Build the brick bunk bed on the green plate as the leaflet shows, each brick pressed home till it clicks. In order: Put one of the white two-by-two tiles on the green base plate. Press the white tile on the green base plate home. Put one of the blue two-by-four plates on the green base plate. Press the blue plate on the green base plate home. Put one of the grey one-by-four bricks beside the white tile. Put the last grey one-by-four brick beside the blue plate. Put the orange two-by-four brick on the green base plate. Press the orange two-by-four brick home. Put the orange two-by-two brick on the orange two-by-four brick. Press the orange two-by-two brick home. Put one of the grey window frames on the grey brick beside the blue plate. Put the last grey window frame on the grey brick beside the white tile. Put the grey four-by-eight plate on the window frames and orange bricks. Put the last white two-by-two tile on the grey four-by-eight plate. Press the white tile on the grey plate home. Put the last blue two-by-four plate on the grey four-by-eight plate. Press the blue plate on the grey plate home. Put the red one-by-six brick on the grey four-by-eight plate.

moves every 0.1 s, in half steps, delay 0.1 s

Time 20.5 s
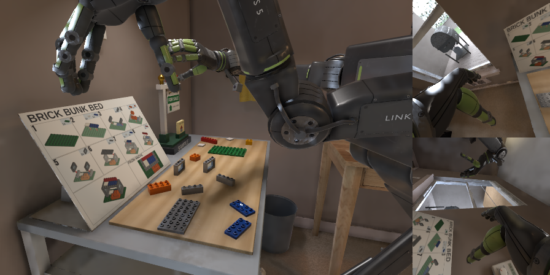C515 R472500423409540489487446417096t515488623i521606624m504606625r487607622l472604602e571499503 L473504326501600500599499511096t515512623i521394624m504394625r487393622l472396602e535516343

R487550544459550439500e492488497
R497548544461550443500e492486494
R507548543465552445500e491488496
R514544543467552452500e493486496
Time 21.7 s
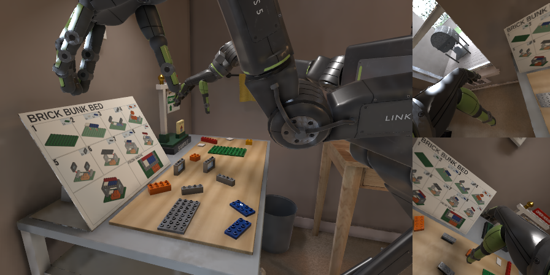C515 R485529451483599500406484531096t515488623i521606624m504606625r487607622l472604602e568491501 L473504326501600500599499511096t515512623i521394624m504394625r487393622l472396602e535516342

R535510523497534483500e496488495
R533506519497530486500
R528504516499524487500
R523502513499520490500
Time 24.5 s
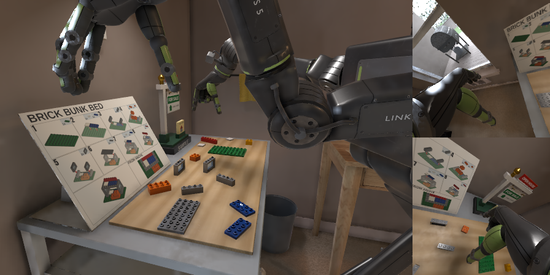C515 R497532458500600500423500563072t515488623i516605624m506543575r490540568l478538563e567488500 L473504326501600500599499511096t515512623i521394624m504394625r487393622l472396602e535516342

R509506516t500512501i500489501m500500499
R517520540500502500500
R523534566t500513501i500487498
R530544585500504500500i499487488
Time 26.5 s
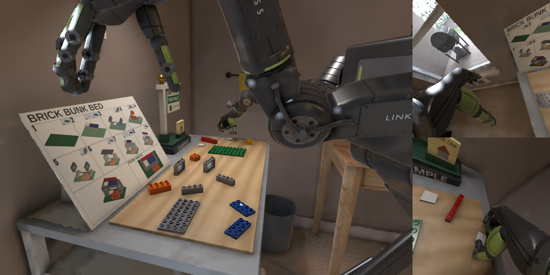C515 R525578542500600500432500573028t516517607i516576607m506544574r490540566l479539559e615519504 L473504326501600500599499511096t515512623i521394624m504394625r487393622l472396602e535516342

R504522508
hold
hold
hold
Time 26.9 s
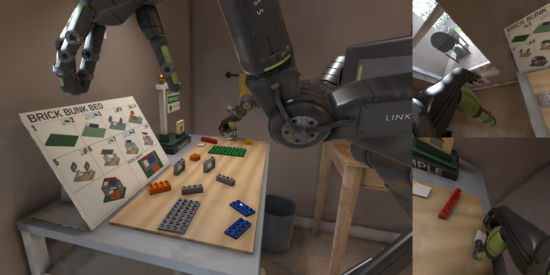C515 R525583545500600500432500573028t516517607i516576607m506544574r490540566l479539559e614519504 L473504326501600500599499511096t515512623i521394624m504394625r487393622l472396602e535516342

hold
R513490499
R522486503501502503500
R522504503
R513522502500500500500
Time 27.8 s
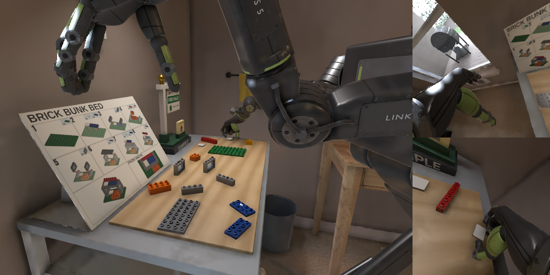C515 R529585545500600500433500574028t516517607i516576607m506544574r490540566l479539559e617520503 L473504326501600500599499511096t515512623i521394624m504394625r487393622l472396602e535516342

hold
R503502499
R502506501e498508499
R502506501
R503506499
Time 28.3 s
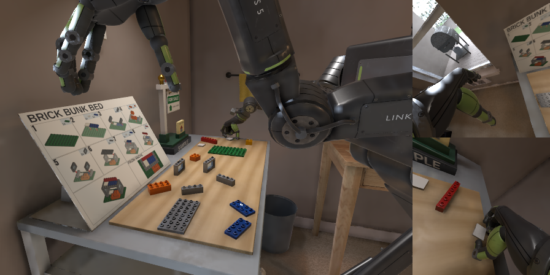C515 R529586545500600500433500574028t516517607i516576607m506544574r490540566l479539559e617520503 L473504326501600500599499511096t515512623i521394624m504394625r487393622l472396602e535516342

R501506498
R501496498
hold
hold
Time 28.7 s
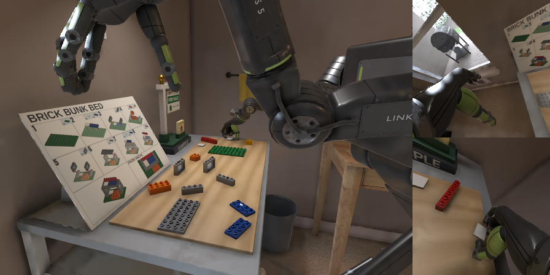C515 R529587546500600500433500574028t516517606i516576607m506544574r490540566l479539559e616521503 L473504326501600500599499511096t515512623i521394624m504394625r487393622l472396602e535516342

hold
hold
hold
R502494494t501505500i500494500
R501494491t502512500i501488501
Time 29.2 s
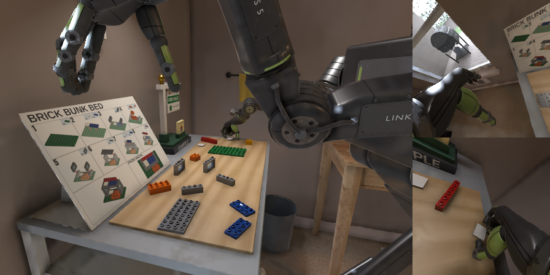C515 R529587546500600500433500574028t516517606i516576607m506544574r490540566l479539559e616521503 L473504326501600500599499511096t515512623i521394624m504394625r487393622l472396602e535516342

R500494493500498500500
Rt500502500i500500499
R501496498t500500499i501499498m500500498r500500498l500500499
Rt500500498i501498498m500500497r500500497l500500498
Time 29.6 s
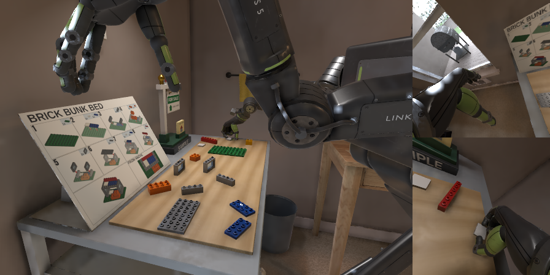C515 R529586545500600500432500573015t517525607i517568608m506544574r490540566l479539559e617521503 L473504326501600500599499511096t515512623i521394624m504394625r487393622l472396602e535516342

Rt500502499i500495499m500500497r500500497l501500497
R502494497500502500500t500504499i500495499m500500497r500500497
R501482484500508500500t500506499i500494499m500500497r500500497l501501498
R500470464500518500500t500507498i501493498m500500497l500501498
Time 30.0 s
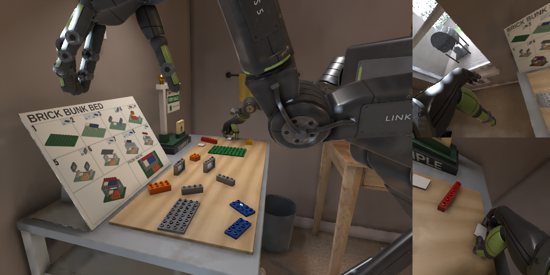C515 R529585544500600500433500574016t517525607i517567607m506544571r490540562l479539556e617521503 L473504326501600500599499511096t515512623i521394624m504394625r487393622l472396602e535516342

R497472428498538499500t500508497i501492497m500500497r500501498e496506499
R495478396497556498500t501509497i502491497m500500497r500501498l500501498
R492482382498564499500t501510496i502491496r500501498e446466519
R493486380499566497500i502490496m500501498r500501498l500501498e412432528
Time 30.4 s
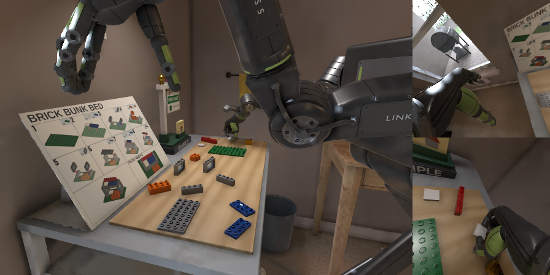C515 R528581530500600499454500589015t517525607i517567608m506544567r490541560l479540554e616521503 L473504326501600500599499511096t515512623i521394624m504394625r487393622l472396602e535516342

R495488381498566496500e383420523
R495488381498564496500t500511496i501489495m500501498r500501498e368432510
R496492387499560497500t501512495i502488494l500500499
R497496400499554497500
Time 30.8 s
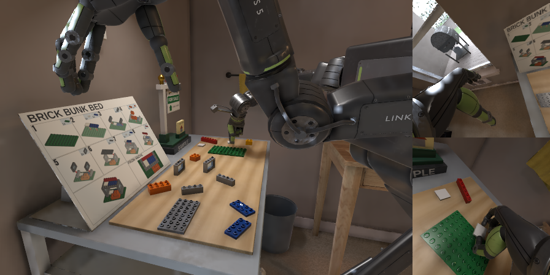C515 R526577502499600501507500600016t517525607i517567608m506545565r490542558l478541552e594507507 L473504326501600500599499511096t515512623i521394624m504394625r487393622l472396602e535516342

R500508432498538496500m500500499r500501498
R502520465497520498500
R503516485
hold
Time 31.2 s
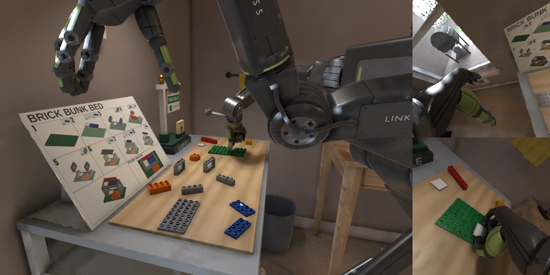C515 R526580490500600500530500595016t518525607i518567608m506545564r490543556l478541552e576502504 L473504326501600500599499511096t515512623i521394624m504394625r487393622l472396602e535516342

hold
hold
hold
hold
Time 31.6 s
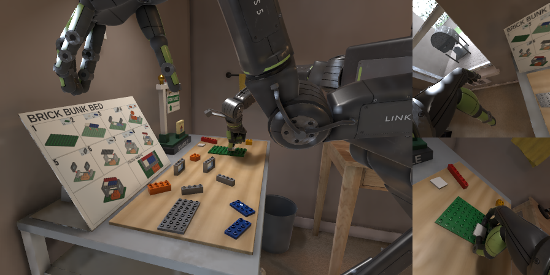C515 R526580490500600500530500595016t518525607i518567608m506545563r490543556l478541552e575502504 L473504326501600500599499511096t515512623i521394624m504394625r487393622l472396602e535516342

hold
R500496500
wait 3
R504498498
R508500498
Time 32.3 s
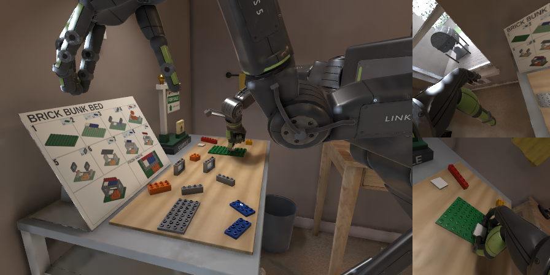C515 R525580490500600500530500595016t518525607i518567608m506545563r490543556l478541552e575502504 L473504326501600500599499511096t515512623i521394624m504394625r487393622l472396602e535516342

R513502499
R513502499500498500500
R513502499
R513502499
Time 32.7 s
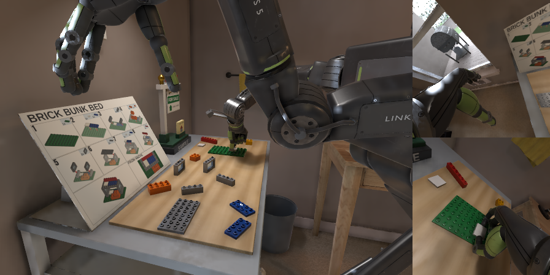C515 R527581490500600500529500596016t518525607i518567608m506545563r490543556l478541552e576502505 L473504326501600500599499511096t515512623i521394624m504394625r487393622l472396602e535516342

R508504498
R504506498
R501504498
hold
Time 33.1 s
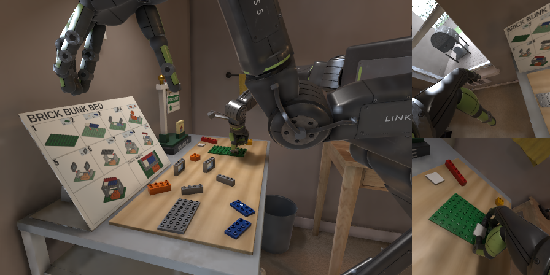C515 R529583490500600500529500596016t518525607i518567608m506545563r490543556l478541552e577502505 L473504326501600500599499511096t515512623i521394624m504394625r487393622l472396602e535516342

R501500498
R502500497
hold
R503500499
hold
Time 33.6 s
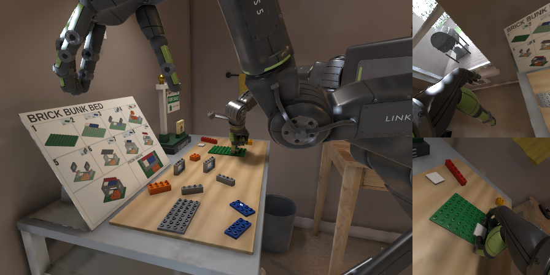C515 R529583490500600500529500596016t518525607i518567608m506545563r490543556l478541552e577502505 L473504326501600500599499511096t515512623i521394624m504394625r487393622l472396602e535516342

R501502498
R501506498
R504510498e498508499
R504514498e498510499 Le499500497
R504516498e496506499
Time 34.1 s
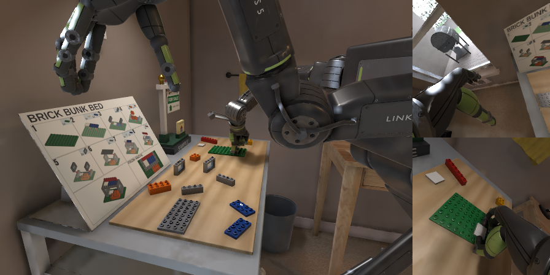C515 R529583490500600500529500596016t518525607i518567607m506545563r490543556l478541552e577503505 L473504326501600500599499511096t515512623i521394624m504394625r487393622l472396602e535516342

R505518496e493504496
R501498498500500500500e502502501
Re502500501
hold
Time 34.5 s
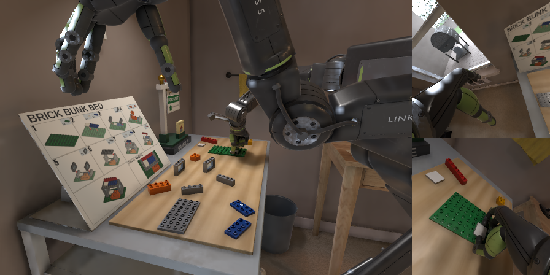C515 R529584490499600500529500596016t518525607i518567607m506545563r490543556l478541552e577504505 L473504326501600500599499511096t515512623i521394624m504394625r487393622l472396602e535516342

L503496495
hold
hold
Rt500509497i500491497m500500499l500501499
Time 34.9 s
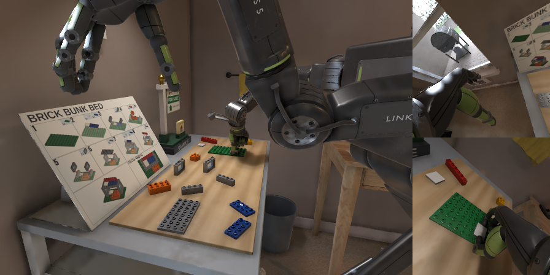C515 R528584490499600500529500596016t517525607i518567607m506545563r490543556l478542551e577504505 L473504326501600500599499511096t515512623i521394624m504394625r487393622l472396602e535516342

Rt500503499i500497499m500500499l500501500
R504498498t500499500i500501500m500500501l500500501
R504498498t500496501i500503500m500500501l500499501
Rt500495501i500504500
hold
Rt499498499
Rt499498499i500502500
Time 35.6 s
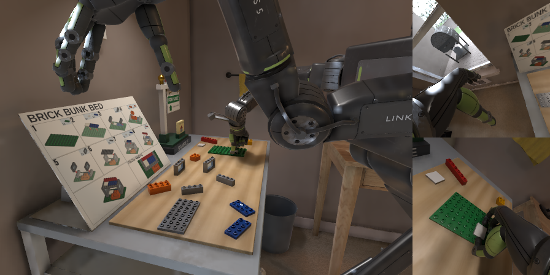C515 R529584490500600500529500596021t518522607i518571607m506545564r490543556l477541552e577504505 L473504326501600500599499511096t515512623i521394624m504394625r487393622l472396602e535516342

hold
Rt499499500
R501496498
R501488498t500501500
R500480493m500500501r500499502l501500501
R495486475i499500501m500499505l501499504
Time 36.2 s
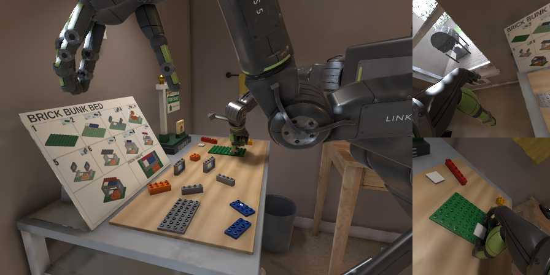C515 R529583490500600500529500596024t517520607i518572607m506545564r490543556l477541552e577504505 L473504326501600500599499511096t515512623i521394624m504394625r487393622l472396602e535516342

R491496460m500498507r500498506
R491502470501498498500m500499507r500499504l500500503
R498506489m500500505r500497504l500500503
R504512498m500500503r500498503l500500502
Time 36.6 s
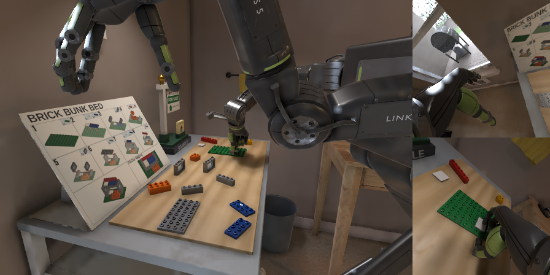C515 R527582484500600501528500596022t517521606i517573608m506543570r490541561l478540556e572503503 L473504326501600500599499511096t515512623i521394624m504394625r487393622l472396602e535516342

R506514499m500500502r500499503
R505518496l501500501
R506520494i499501502r500501502l501499502
R506522494l500499501
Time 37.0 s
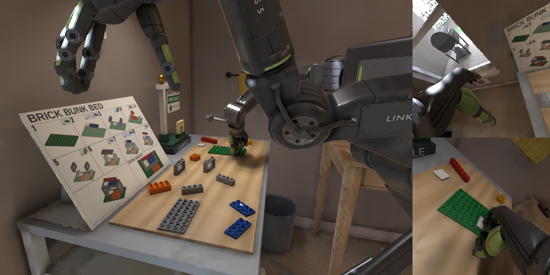C515 R527584484500600501528499596021t517521606i517571605m506543574r490539564l478540558e571504503 L473504326501600500599499511096t515512623i521394624m504394625r487393622l472396602e535516342

R506524494i498501505l500499501
R506522494494500498500
R506518494i498501507
R505498496
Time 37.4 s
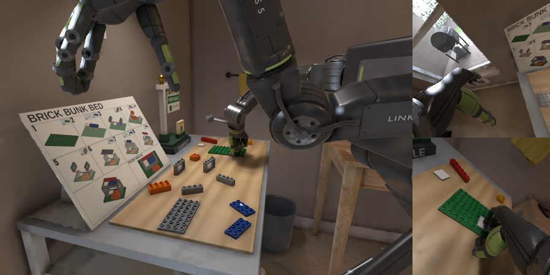C515 R527584484499600503528497596022t517521606i517572604m506543574r490540565l478539559e570504503 L473504326501600500599499511096t515512623i521394624m504394625r487393622l472396602e535516342

R502480497i498502508
R503482499
R503488499i499502502
Ri500499497
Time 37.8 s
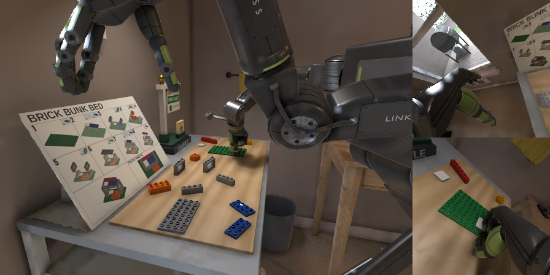C515 R527582484500600501528499596022t517521606i516573611m506543574r490540565l478539559e572504503 L472504326501600500599499511096t515512623i521394624m504394625r487393622l472396602e535516342

Ri501498496
hold
R501494496t499497500i500505498
R500476486500492500500t498491505i499510505
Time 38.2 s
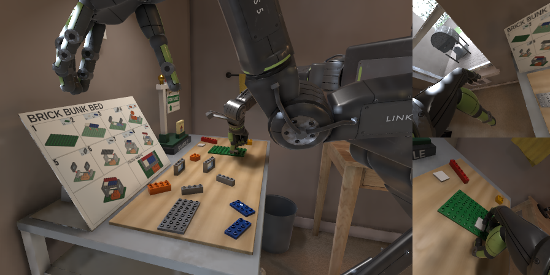C515 R527581484500600500528500596022t517521606i517572608m506543574r490540565l478539559e573503503 L473504326501600500599499511096t515512623i521394624m504394625r487393622l472396602e535516342

R499458468500480500500
R499462437502460501500
R495478407502440501500t499497502i499501501e460488485 Le500500500
R493490392500432500500e442488476
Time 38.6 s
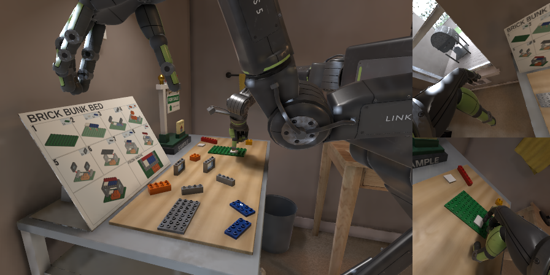C515 R526576479500600500518500598035t515513611i516582613m506543574r490540565l478539559e572503503 L473504326501600500599499511096t515512623i521394624m504394625r487393622l472396602e535516342

R493496392500430500500e438492471
R494498390500430500500e434496466
R495498393500430500500e435496461
R495498393500430500500e435496457
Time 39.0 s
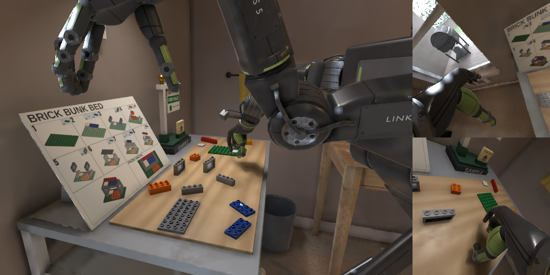C515 R524574453500600500461500592037t515511612i515582613m506543574r490540565l478539559e558501496 L473504326501600500599499511096t515512623i521394624m504394625r487393622l472396602e535516342

R495498393497432501500e440494453
R493498392497430501500
R492496393500430500500
R495496393500432500500e450494445
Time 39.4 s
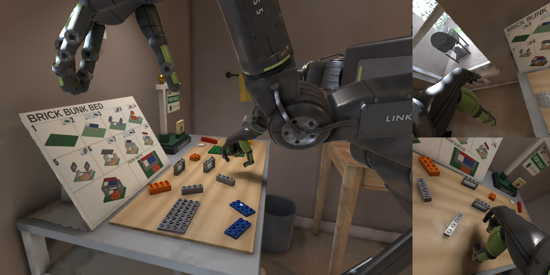C515 R522574430500600500420500560037t515511612i515582613m506543574r490540565l478539559e544499486 L473504326501600500599499511096t515512623i521394624m504394625r487393622l472396602e535516342

R493498392499432502500e455490446
R493498392499430502500e461488447
R493496392497430501500e467484452
R492496393497430501500e473486451 L503498499
